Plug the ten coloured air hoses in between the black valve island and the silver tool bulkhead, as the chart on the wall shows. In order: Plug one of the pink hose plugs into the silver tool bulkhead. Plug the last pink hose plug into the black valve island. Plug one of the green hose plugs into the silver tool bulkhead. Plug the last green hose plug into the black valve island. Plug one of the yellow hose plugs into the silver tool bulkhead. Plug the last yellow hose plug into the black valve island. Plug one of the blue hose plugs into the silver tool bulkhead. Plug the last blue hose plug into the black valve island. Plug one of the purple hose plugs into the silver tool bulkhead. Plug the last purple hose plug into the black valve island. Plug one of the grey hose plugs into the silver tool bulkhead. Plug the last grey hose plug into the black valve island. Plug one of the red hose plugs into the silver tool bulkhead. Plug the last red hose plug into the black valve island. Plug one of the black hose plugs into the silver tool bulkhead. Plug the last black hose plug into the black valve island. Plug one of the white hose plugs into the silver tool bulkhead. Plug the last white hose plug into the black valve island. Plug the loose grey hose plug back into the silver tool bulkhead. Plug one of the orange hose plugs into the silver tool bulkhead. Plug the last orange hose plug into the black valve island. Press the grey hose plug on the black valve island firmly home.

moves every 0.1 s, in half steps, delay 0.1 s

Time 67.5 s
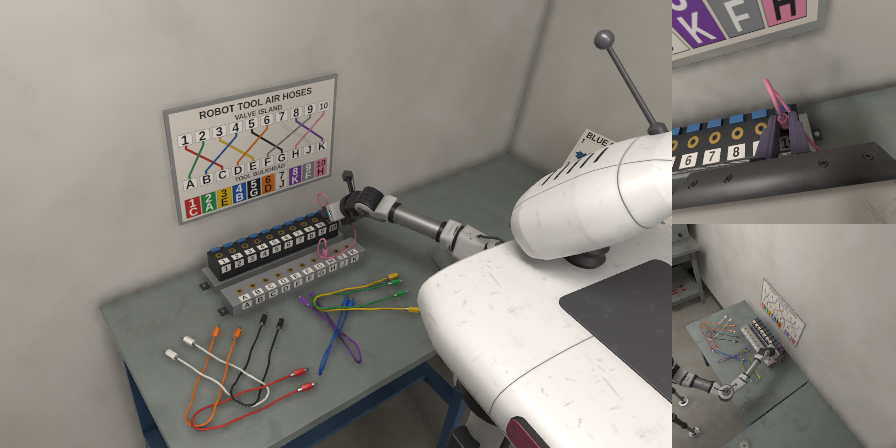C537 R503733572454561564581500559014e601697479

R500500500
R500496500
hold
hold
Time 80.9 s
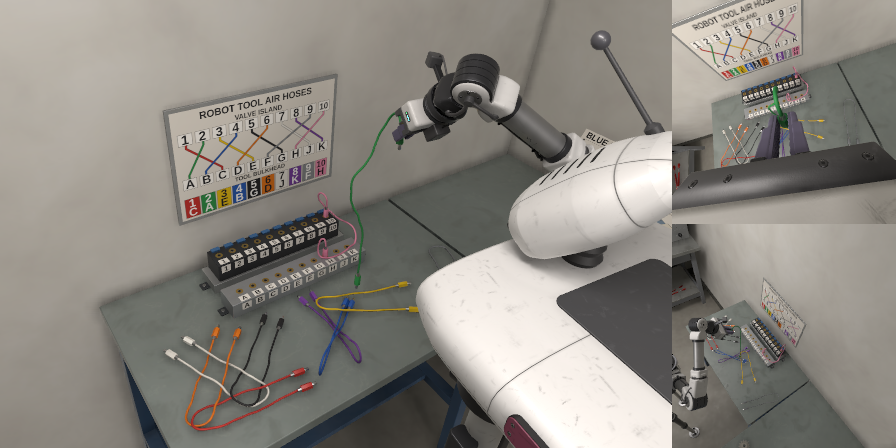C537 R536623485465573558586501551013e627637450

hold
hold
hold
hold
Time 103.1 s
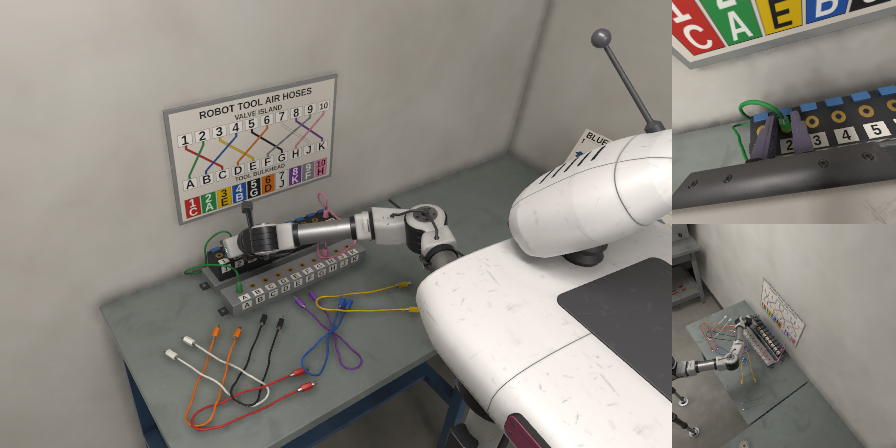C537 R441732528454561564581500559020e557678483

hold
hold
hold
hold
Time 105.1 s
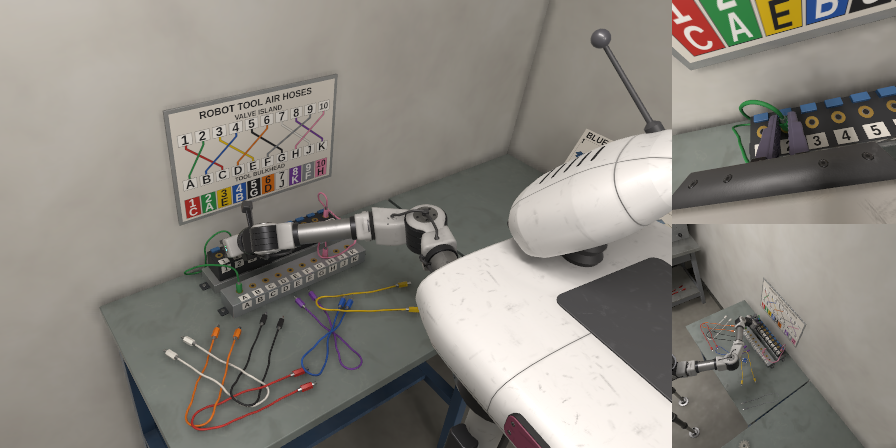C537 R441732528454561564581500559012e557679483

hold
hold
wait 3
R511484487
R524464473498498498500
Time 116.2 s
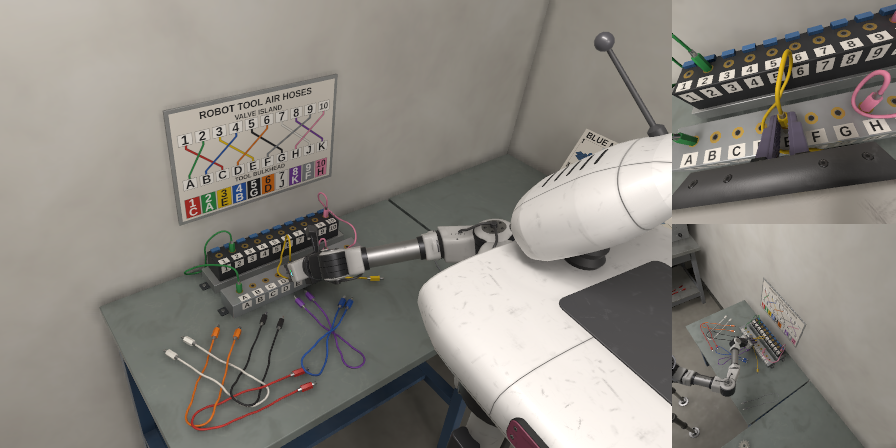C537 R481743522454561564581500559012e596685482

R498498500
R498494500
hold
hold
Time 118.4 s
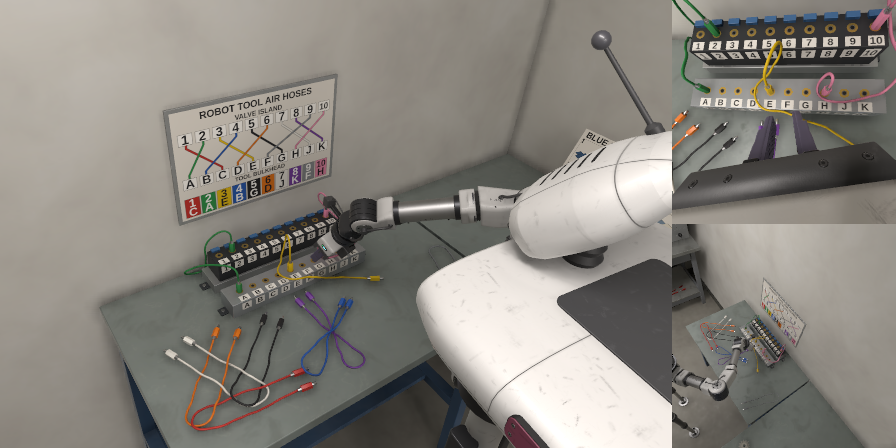C537 R501727515459585533561499579024e610656472

R582524525475450455500
R584530527479450451500
R584534527483452449500
R580536528489454451500
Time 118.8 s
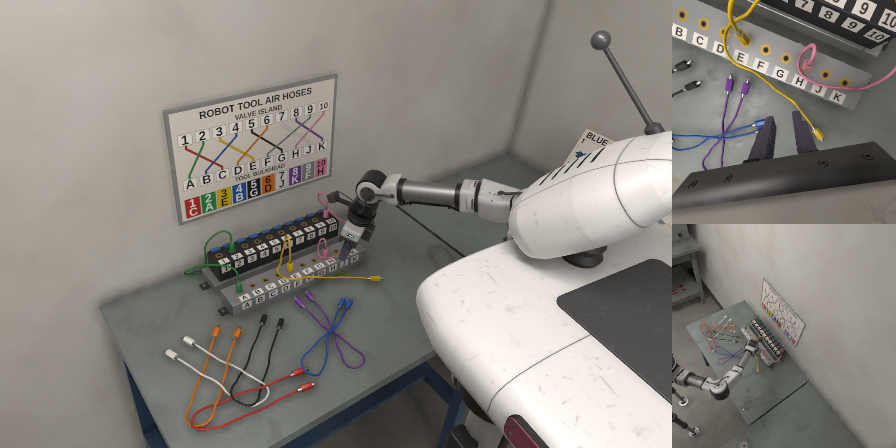C537 R518731521482598506530500596024e607659474

R576536526493458452500
R563530522498466460500
R547520517500474470500
R527510511501486484500
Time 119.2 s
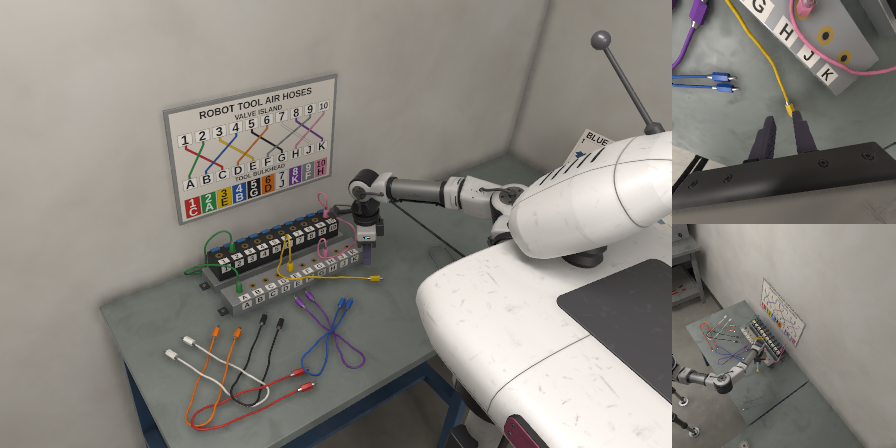C537 R533738526513599500500500600024e599659478

hold
R500500502500500498500
R500500500
R500502500500500498500
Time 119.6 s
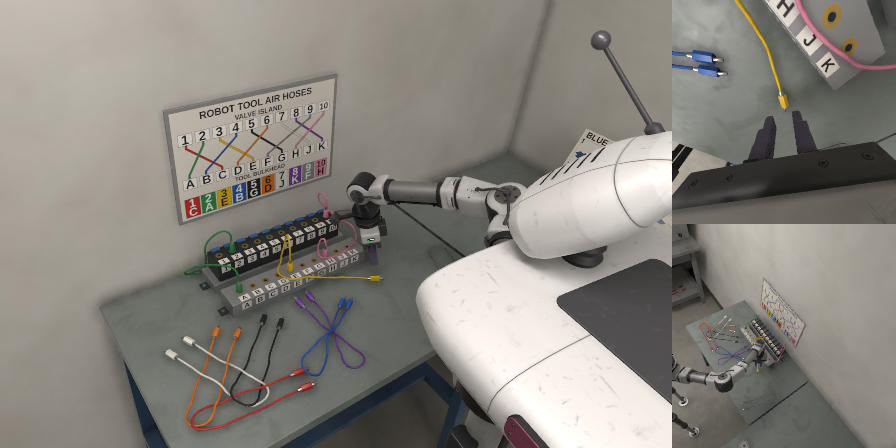C537 R536740528521598501493500600024e597659478

R502514500501500488500
R504528500503498474500
R504544498502498460500
R506550500503498452500
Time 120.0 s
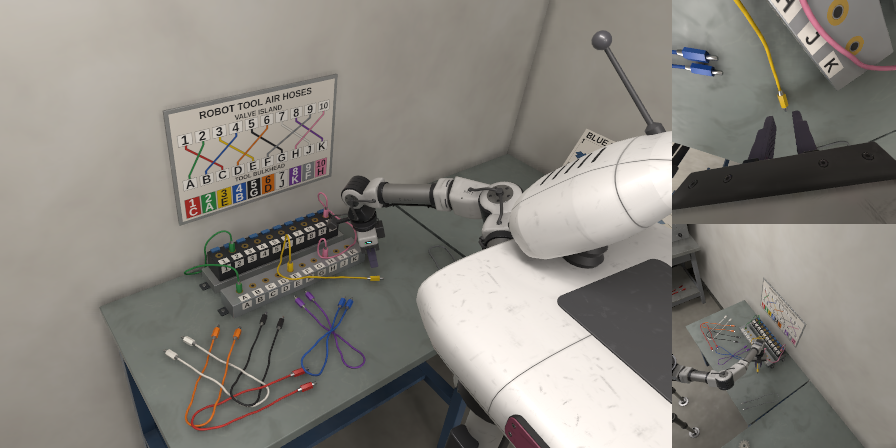C537 R537743528529596502493500600024e592660479

R504550500504498458500
R502546500502500470500
R502536500503500482500
R502528500
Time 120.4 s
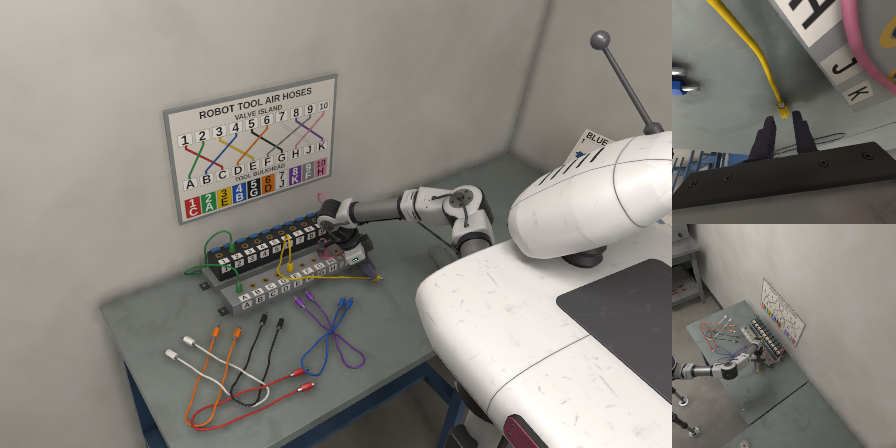C537 R538753528555583504492500600024e576666483

R500516500500500498500
hold
hold
hold
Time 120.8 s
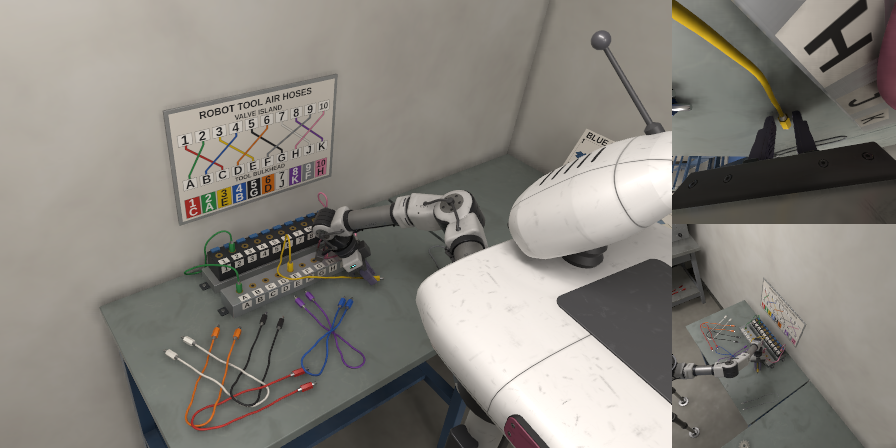C537 R538757527558581504492500600024e573669484

R500498500500500500476
hold
R500500500
hold
hold
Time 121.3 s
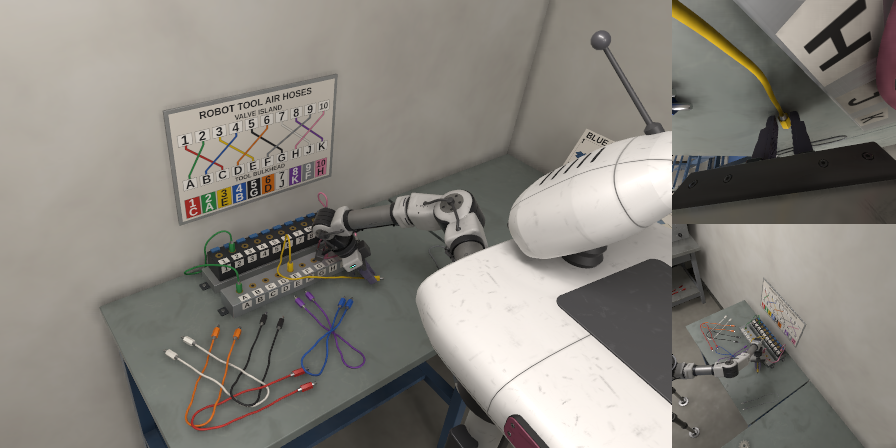C537 R538757527559581504492500600014e573669484

hold
hold
hold
R500478500500502502500
R498452500500506508500
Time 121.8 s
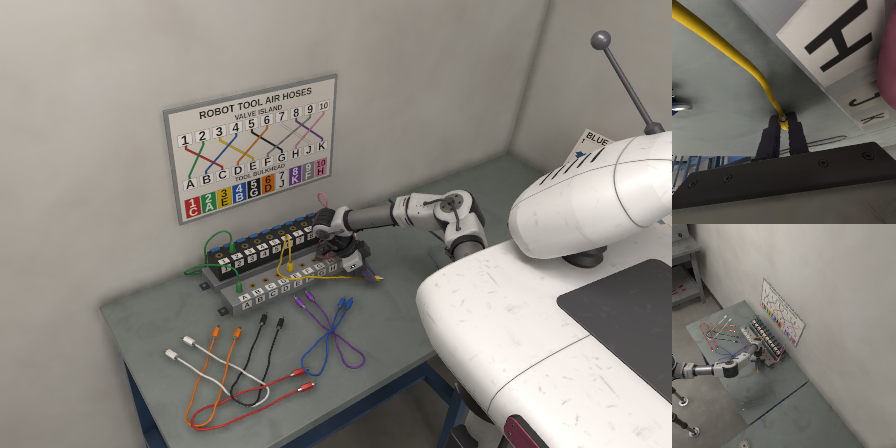C537 R538757527558581504492500600012e574669484

R488424499501516520500
R474410499500524530500
R444414499502530542500
R414426499505534550500
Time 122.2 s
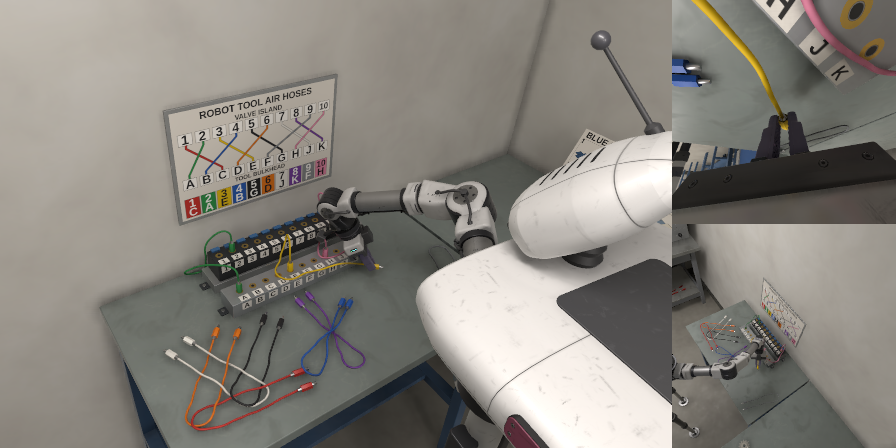C537 R535743527548588499502500600012e579661482

R392436500509534552500
R382442501511532553500
R378446501515532553500
R378446501519534553500
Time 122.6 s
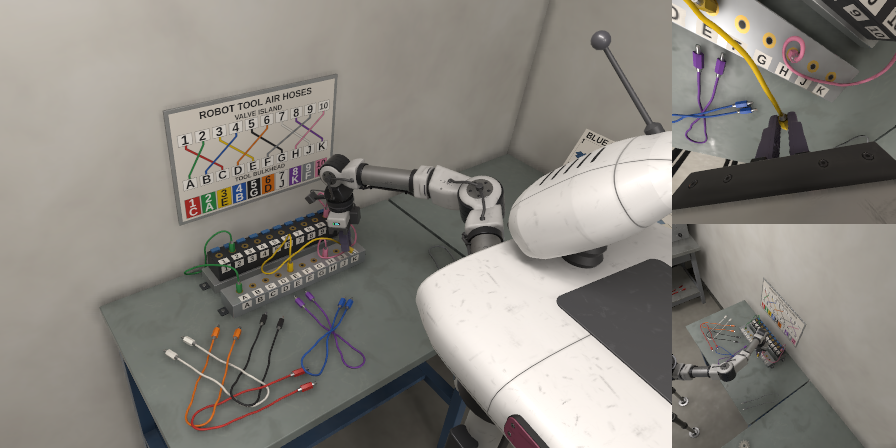C537 R514728527513599497526500596012e583657480

R376446499523534553500
R376446499527534553500
R376446499531532548500e496486496
R376446499533532546500e484496501
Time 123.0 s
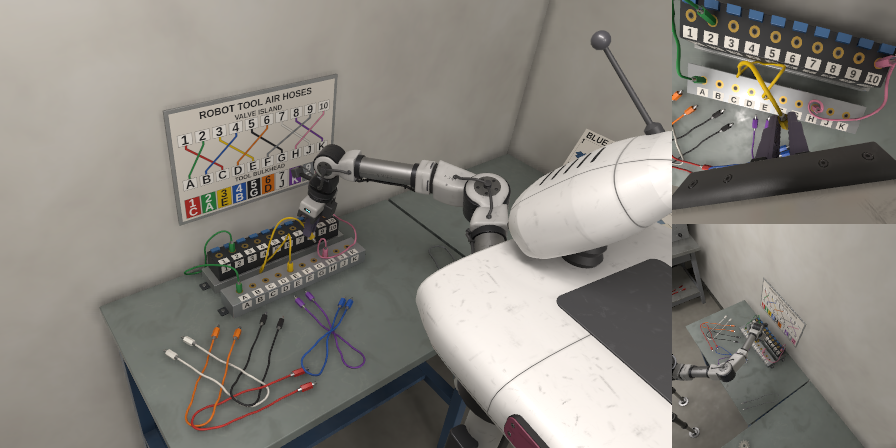C537 R489717527477596513550500587012e584654479

R376450501535532546500e470500504
R382458505536534542500e456512508
R395482514536532536500e442518509
R411512523534528530500
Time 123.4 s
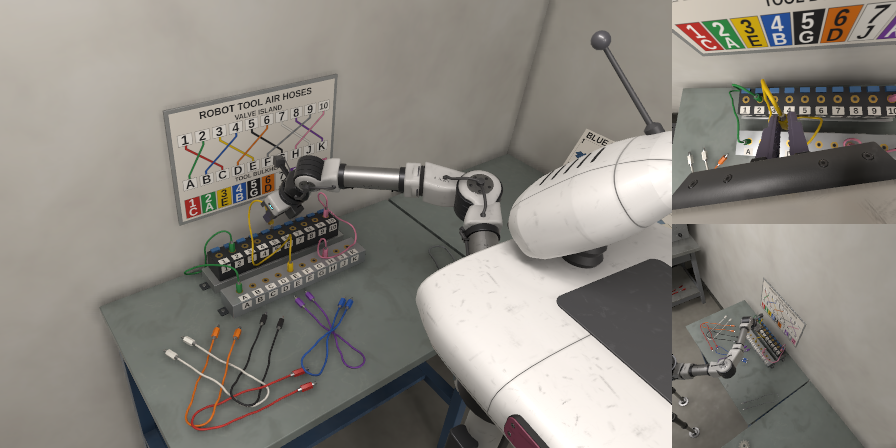C537 R464706527456579542569500572012e578654480

R437544528525522523500
R461564526519516515500
R483570519512508507500
R493566510506504504500
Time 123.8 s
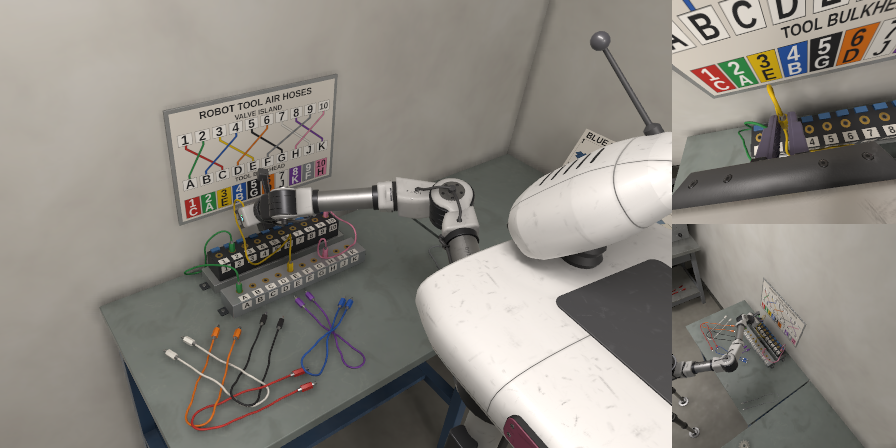C537 R450713532453562563580501560012e566662482

R496550504e490524505
R498536500502500500500e490504501
R500518500e496494498
hold
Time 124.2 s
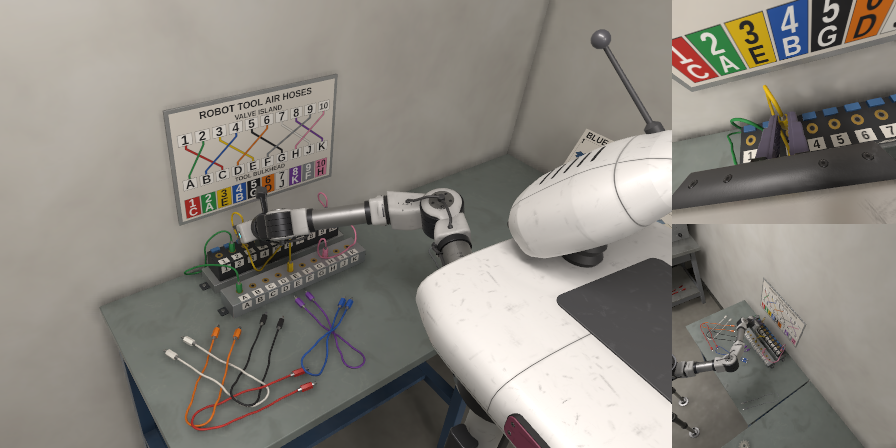C537 R449724533453559566581500558012e564667483

R500500500
hold
hold
R502508502502500504500
R502516504504500506500
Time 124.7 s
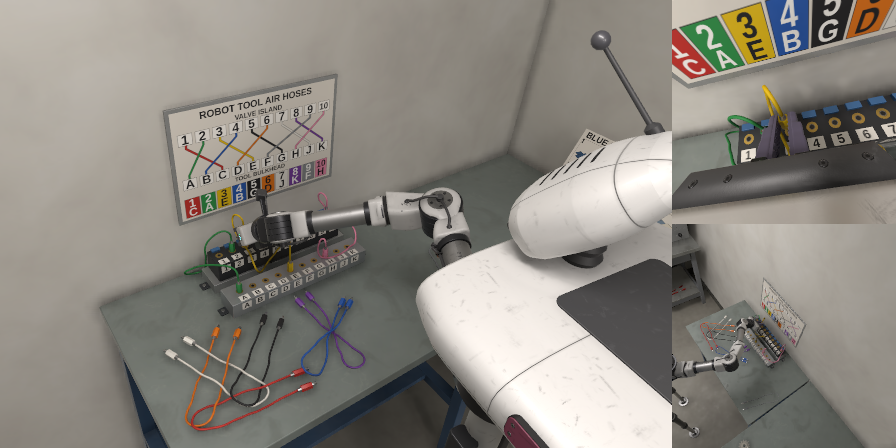C537 R449725533453559566581500558012e564667483

R502522502504500504500
R500522500
R500524500
R500524500
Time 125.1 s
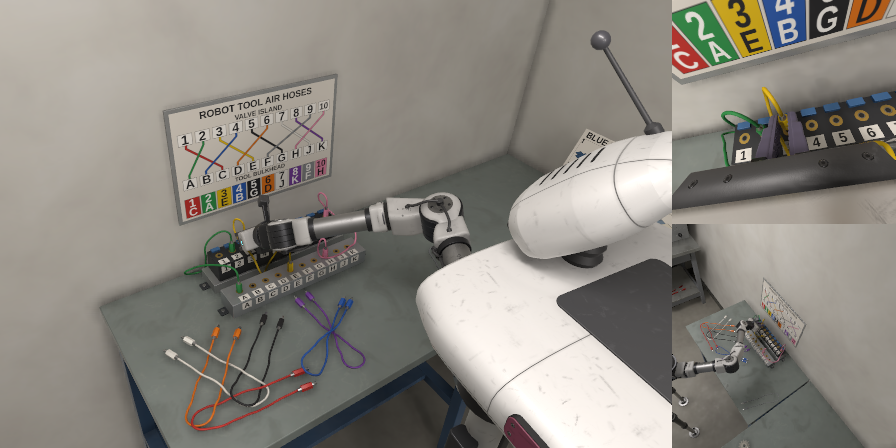C537 R449729533451556567581501558012e565671484

R500516500
hold
hold
hold
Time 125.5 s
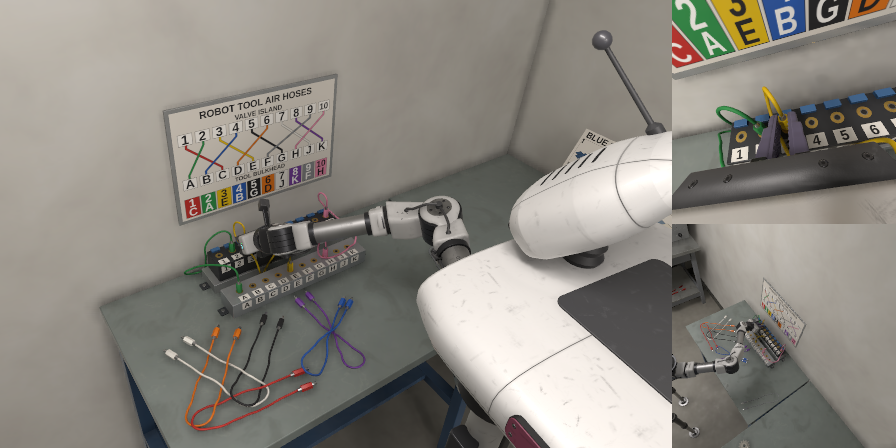C537 R449731533451556567581501558012e564673484

R500518500
R500530500
R500538500
R500542502e492512500
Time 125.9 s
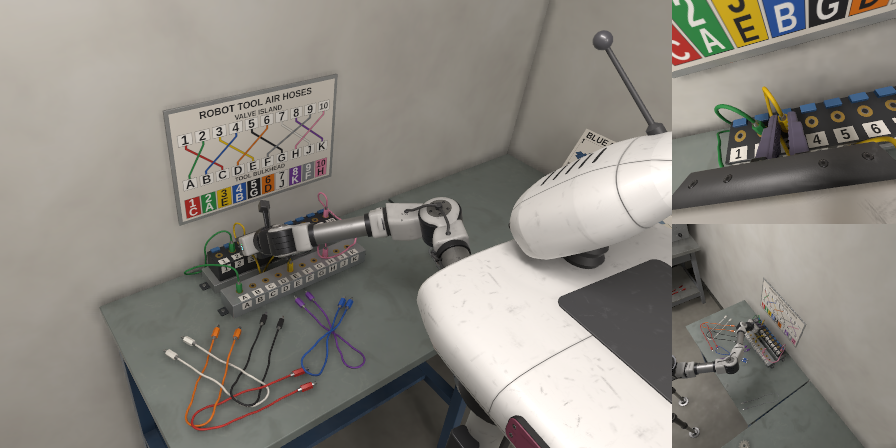C537 R449732533451554568581501558012e565674484

R498536502
hold
hold
R500516500
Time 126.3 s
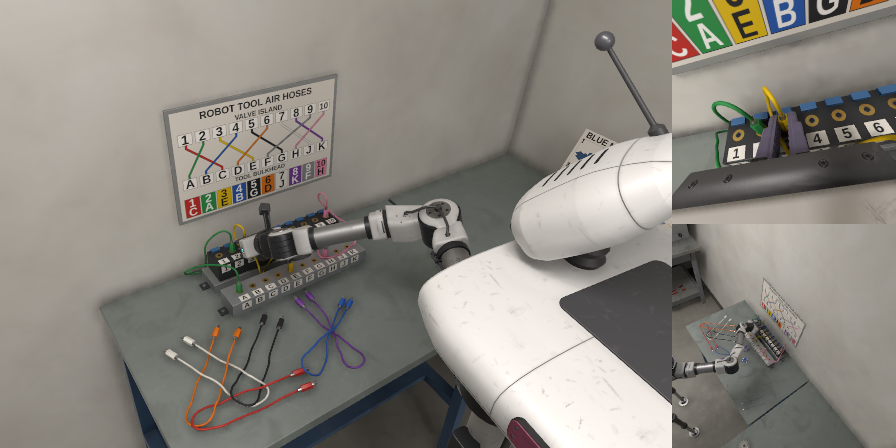C537 R449733533450553568581501558012e564675484

R500500500
R500496500
hold
hold
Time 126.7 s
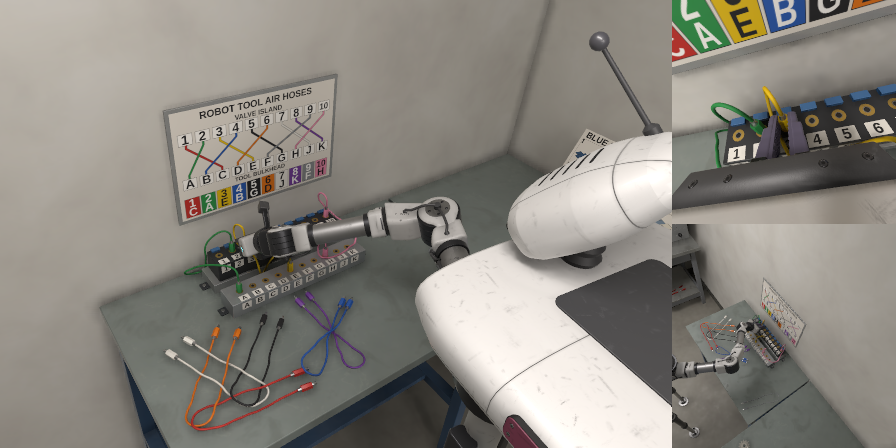C537 R449733534451556567581501558012e564674484

R500498500500500500512
R500502500
hold
hold
hold
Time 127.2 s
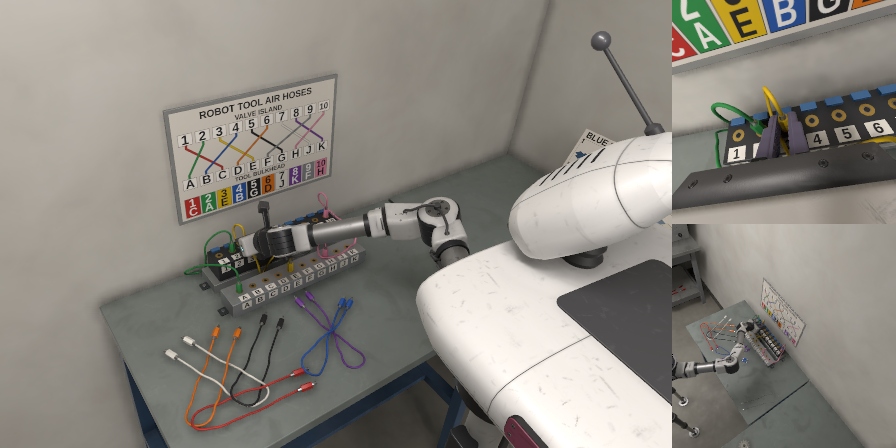C537 R449733534451556567581501558015e564674484

hold
hold
hold
R509486485500498498500
R522466471498496498500
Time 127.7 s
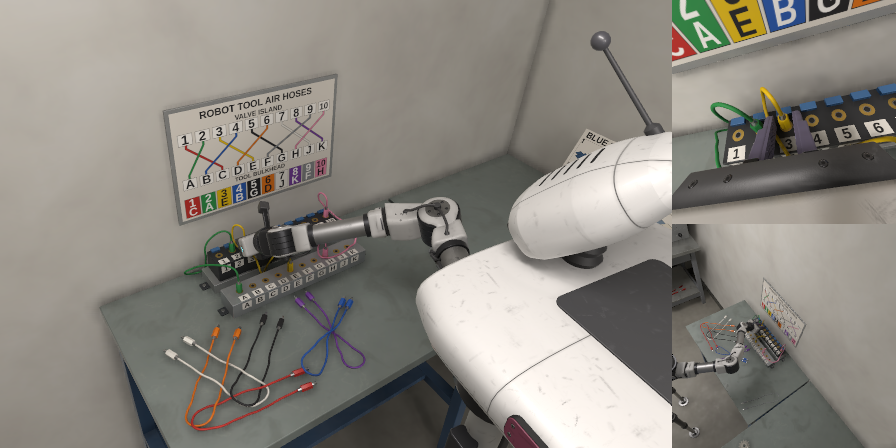C537 R449733533451556567581501558024e564674484

R540442456494490494500e552440493
R551430445489482491500e567416484
R561424436485472487500e583414475
R568432434483466483500e595444475
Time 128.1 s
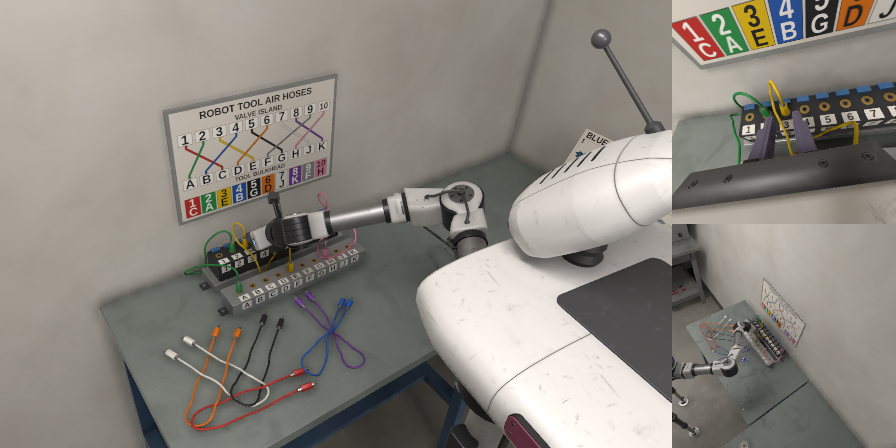C537 R458720524448562559575500566024e574663483

R572454436481458479500e601482478
R577480438481452477500e593496479
R581504439483446475500e581506479
R581518441484442473500e567518484
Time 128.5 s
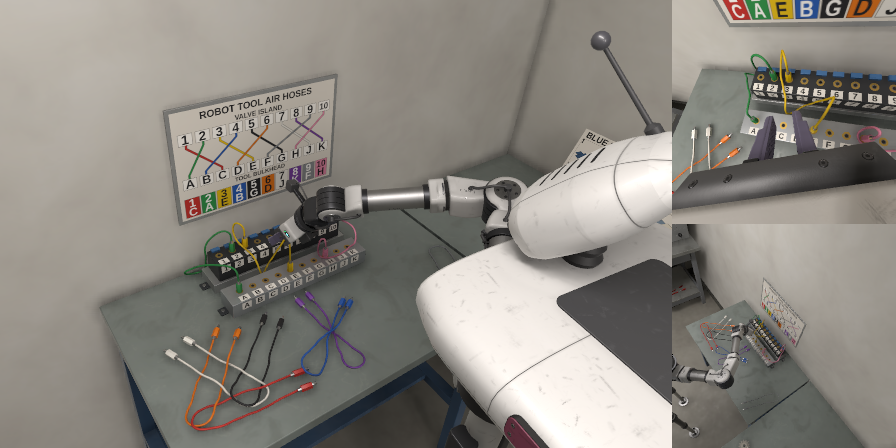C537 R474712511444576534552500586024e594656478

R577526446486440471500e552530491
R572528456490440471500
R559530473494440468500
R548530491496442468500
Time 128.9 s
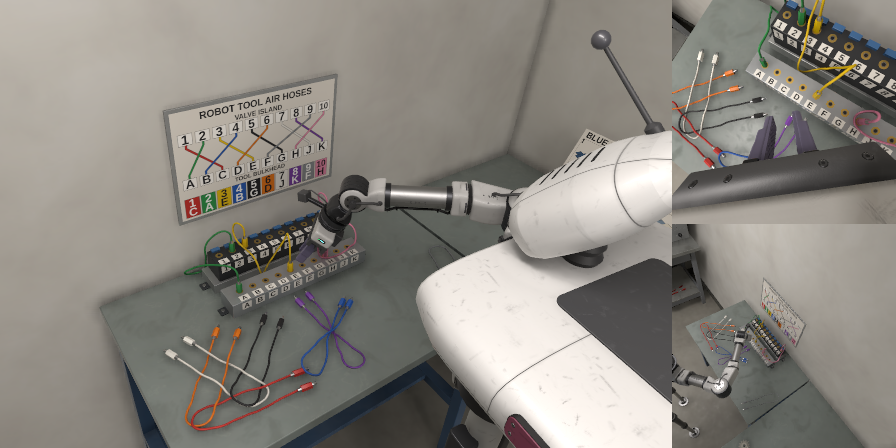C537 R490717501453588506512499599024e605660475

R538528502498442468500
R537528510502442468500
R535528512508442469500
R535530510510442471500
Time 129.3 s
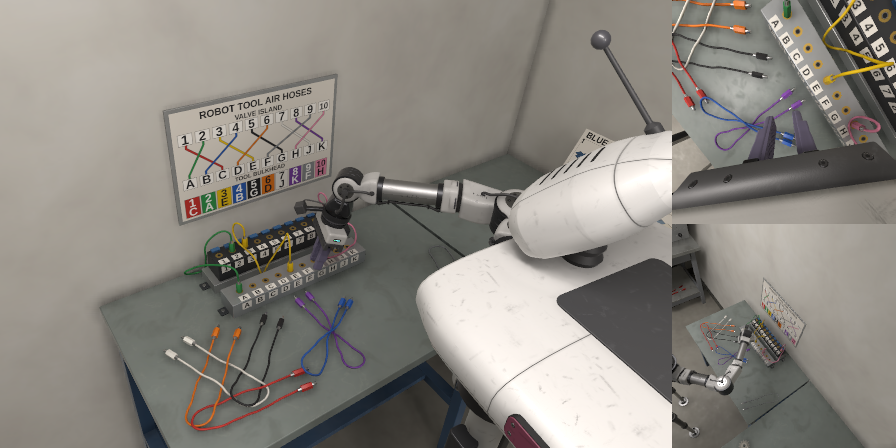C537 R498723501474596492470500595024e600663478

R536530506514442471500
R540534502517442473500
R546538493519442475500
R551542487521444477500
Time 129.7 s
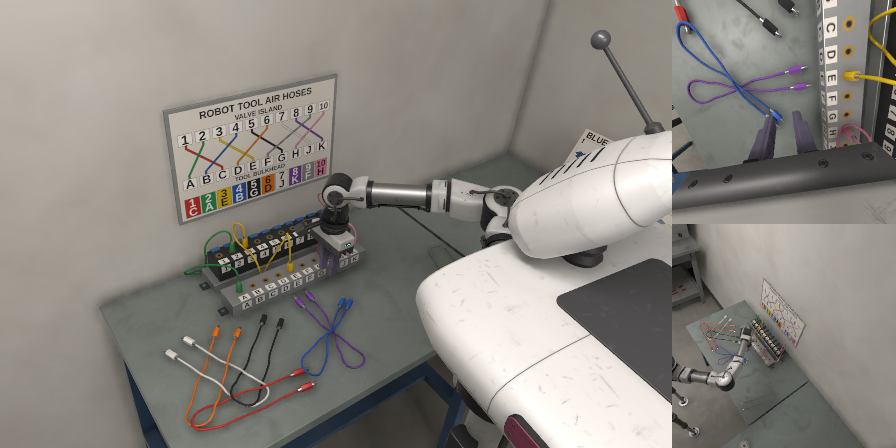C537 R506730502496600497433500574024e595662479

R551540485523446481500
R547538485523448485500
R539532488519458489500
R528522490514470493500
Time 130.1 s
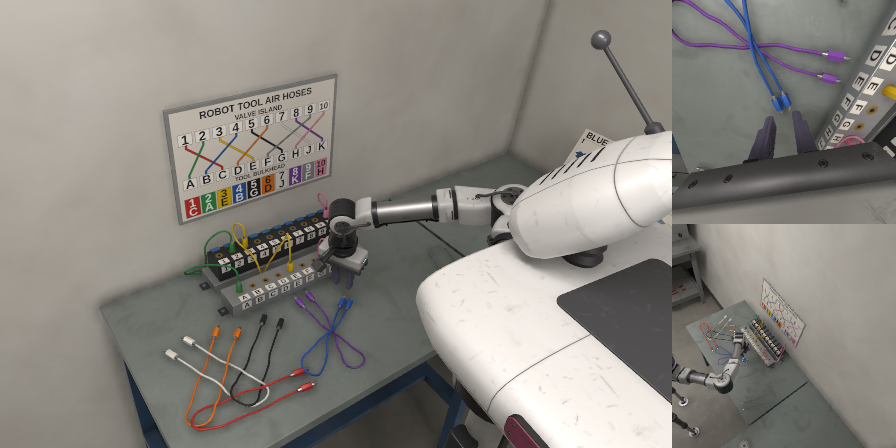C537 R516738500507599514410500543024e599660478

R516512493
R504504498502496500500
hold
hold
R502510494512500493506
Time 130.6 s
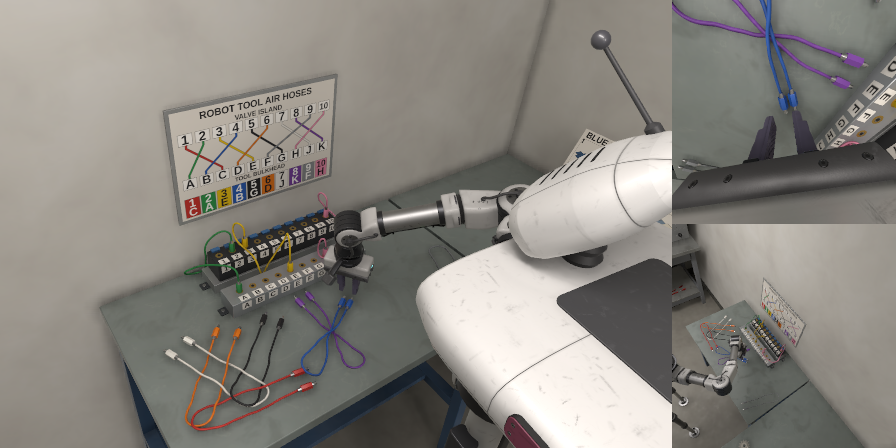C537 R519741499507598520406500534024e602659476

R503522488527500488500
R503534482541500484500
R505540480549500481500
R503540482547500483500
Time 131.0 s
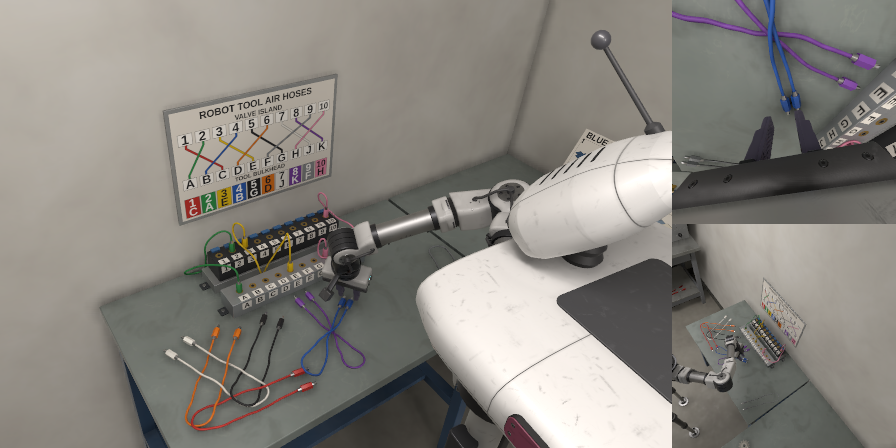C537 R520745497514592536406501535030e596656478

R501536486537500488500
R502532492524500493500
R502526496
R502520498
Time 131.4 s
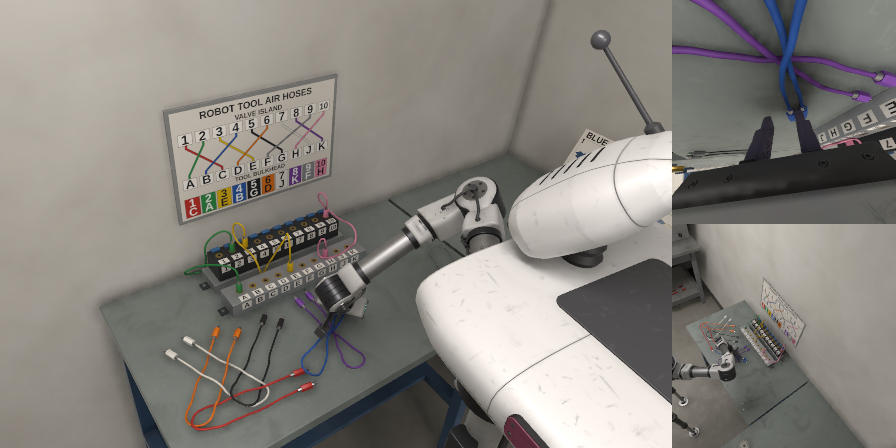C537 R520753494522577559406500535030e581659481

R500516498
hold
R500504500
hold
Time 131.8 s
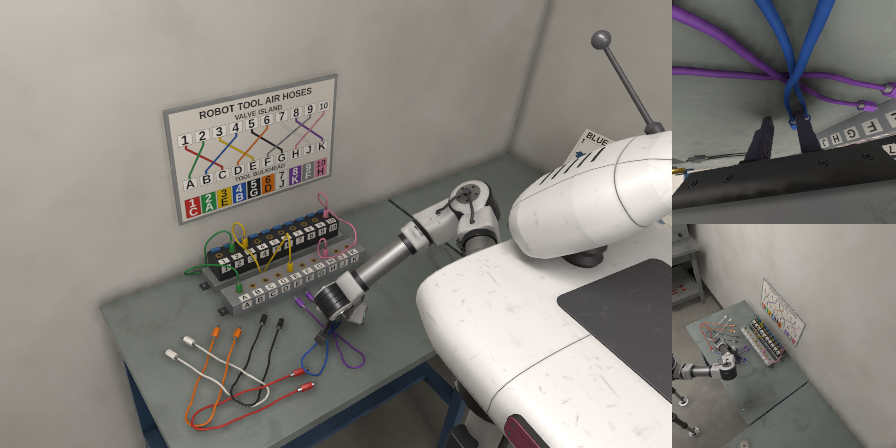C537 R521756493522577560406500535030e580661482

hold
R490500505
R480498509
R479498511
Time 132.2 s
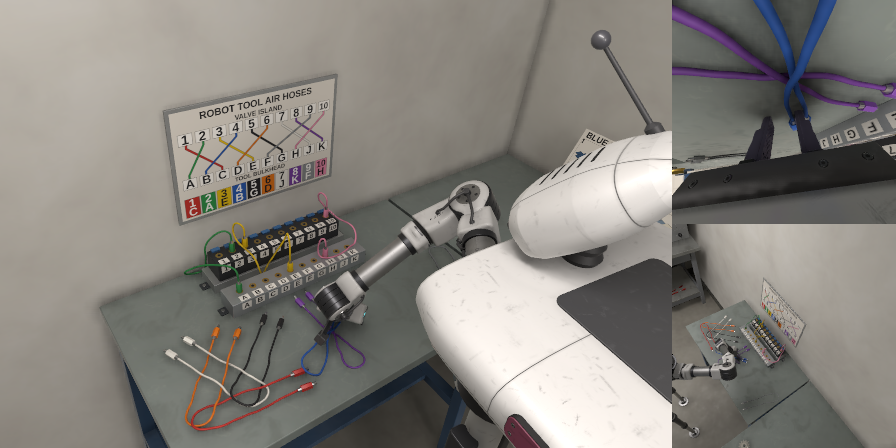C537 R520756494522577560406500535030e579661482

R487500515
R501502518
R511502523
R515500523
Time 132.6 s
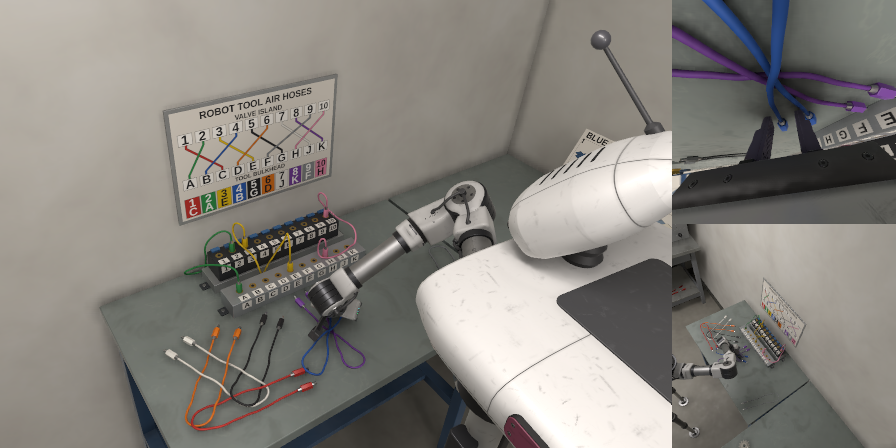C537 R517756497522577560406500535030e578662482

R515500519
R511500511
hold
R500500502
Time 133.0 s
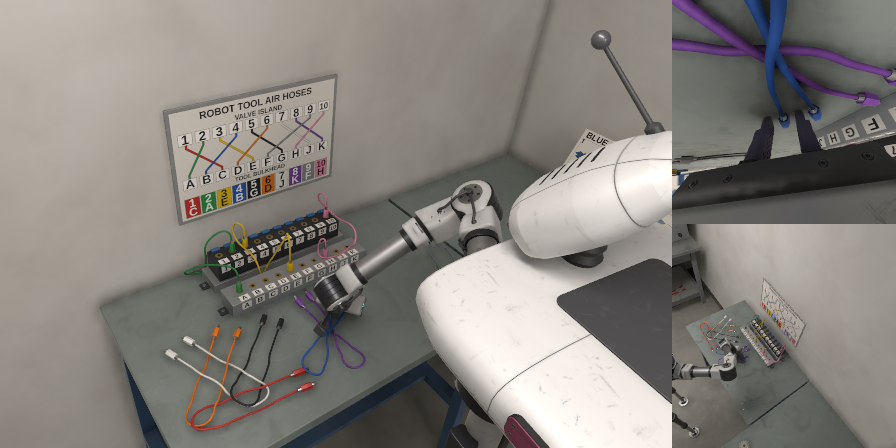C537 R520756500522577560406500535030e581661482

hold
R500500500500500500470
R500500500
hold
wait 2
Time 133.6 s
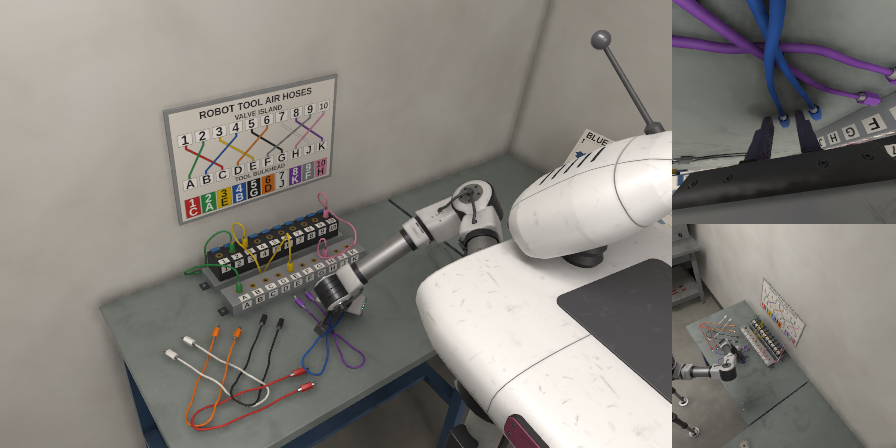C537 R520756501522577560406500535026e581661482

hold
R502500500
hold
hold
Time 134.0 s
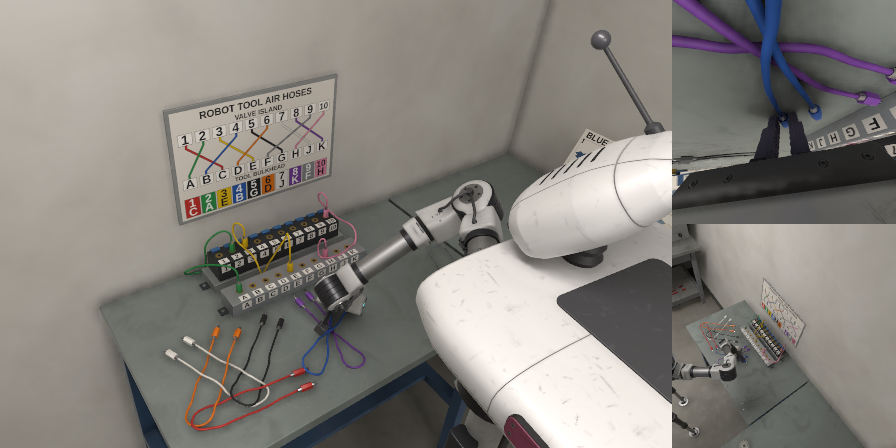C537 R520756501522577560406500535014e581661482

hold
hold
hold
R500478500498504500500
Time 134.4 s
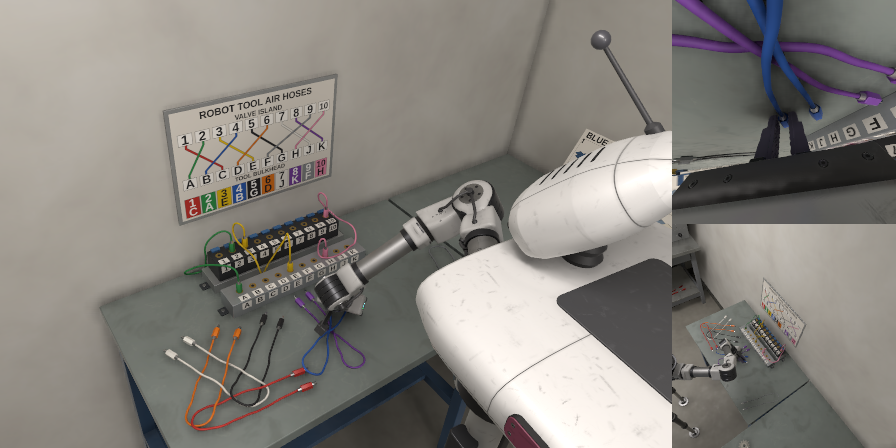C537 R520756501522577560406500535014e581661482

R498454500494510502500
R496430500486520507500e525476489
R490420501479532511500e538502494
R476428499471542516500e526522503
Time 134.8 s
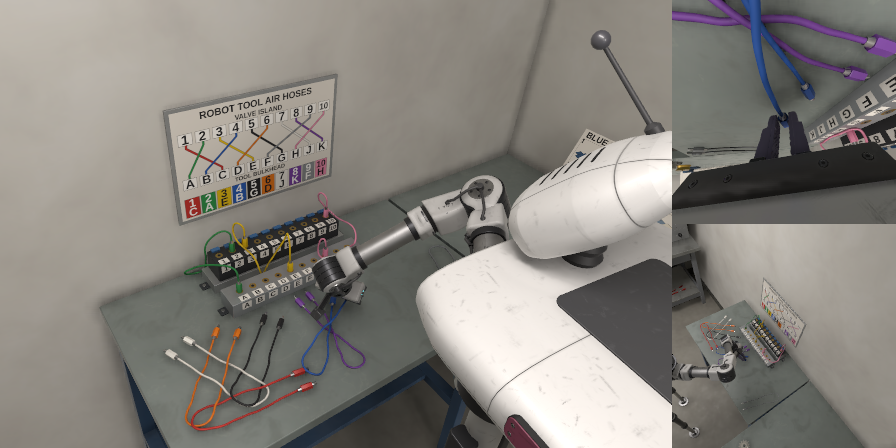C537 R520746501525582552410499544014e584657480

R462446500469550520500
R450460499471552524500
R444468497474552528500e480510505
R442470497476552531500e488506503
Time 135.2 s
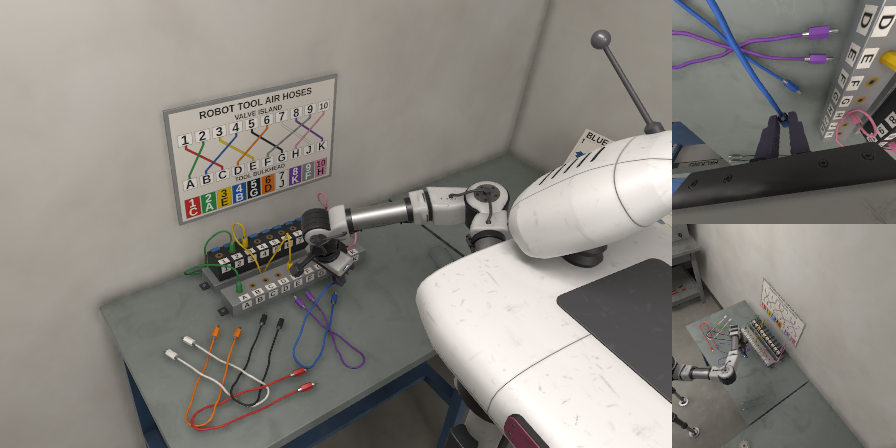C537 R511734500525594524431500573014e586661481

R440472499480554533500
R442472499482554535500
R442474497486552537500
R442472497490552539500
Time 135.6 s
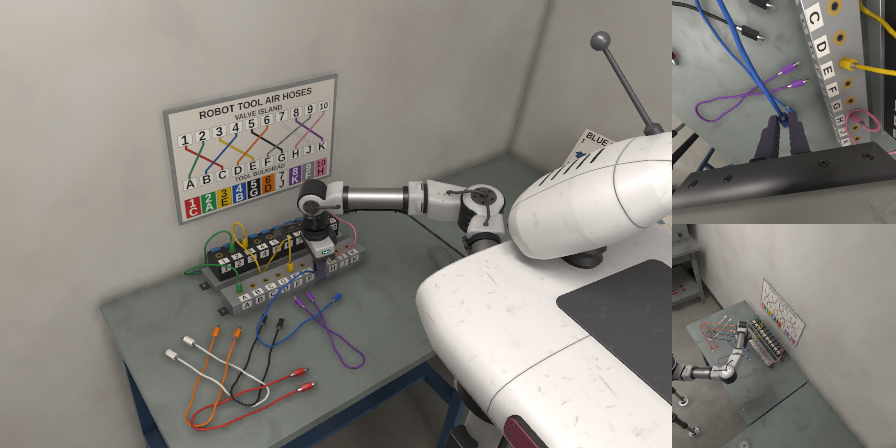C537 R499728500507600502465500594014e584663482

R440472497492552539500
R440472499496552538500
R442472499500552540500
R442472499506554540500
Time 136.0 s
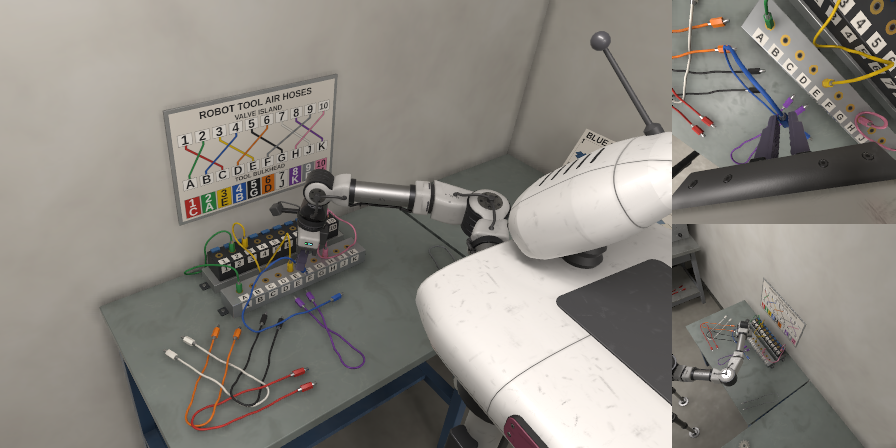C537 R486722499480598500502500600014e587666482

R442470497508554540500
R442472497512552537500
R442472497514552537500
R440476499518552535500e478484501
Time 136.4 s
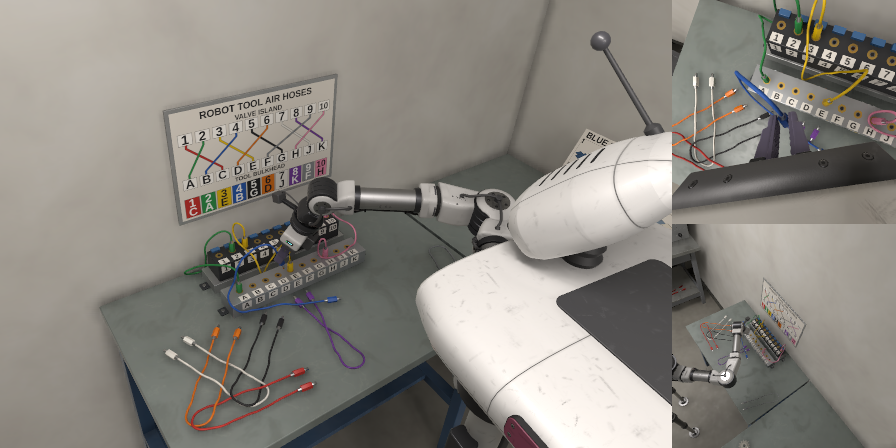C537 R474716499457588519540500592014e590665481

R442482503522552533500e460488504
R445506515524552529500e440502509
R451532525521548523500e433526514
R464554528517536517500e441542513
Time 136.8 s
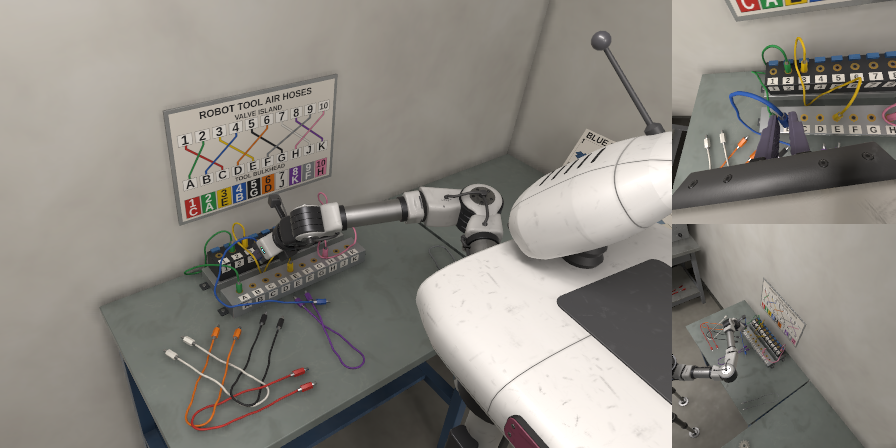C537 R462715500452573548571500571014e582663482

R477566525515526511500e455550511
R489568519508514508500e472550508
R494562508504506504500e484540505
R498548504
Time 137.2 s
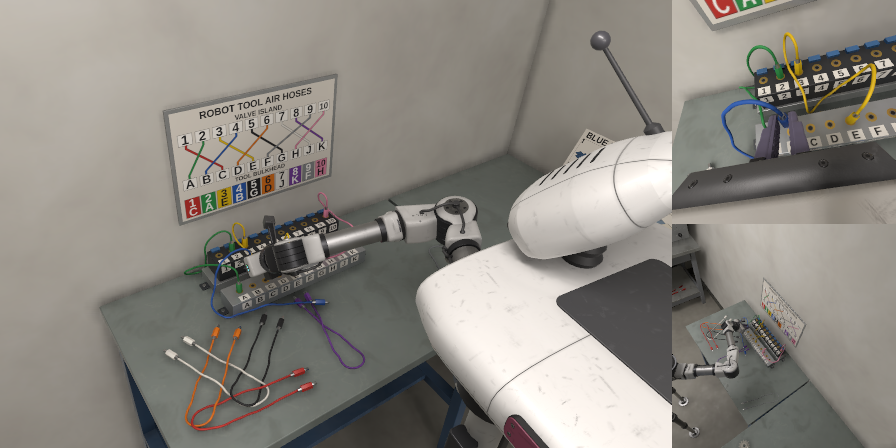C537 R458729505455565561581501559014e572673484

R500534500
R500518500
hold
hold
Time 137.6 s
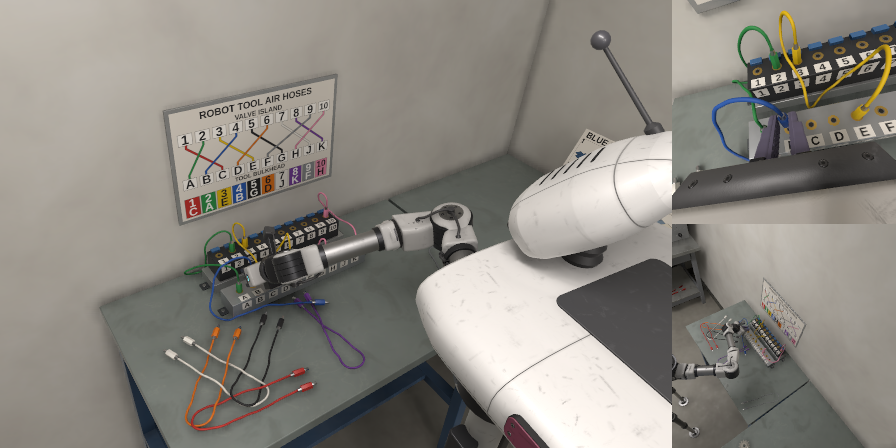C537 R457735505455565562581500558014e571677485

hold
R502506502502500504500
R502512500502500506500
R502518500502500506500
R500520500
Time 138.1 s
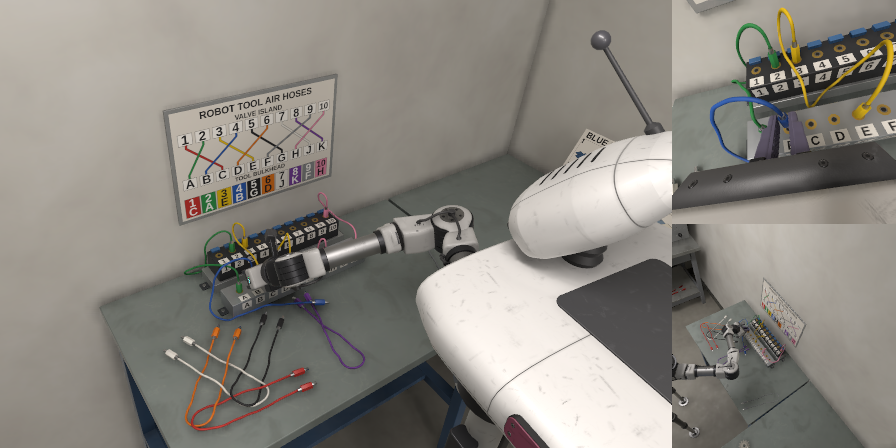C537 R458736505454563562581502558014e572679485

R500524500
R500524500
hold
R500510500
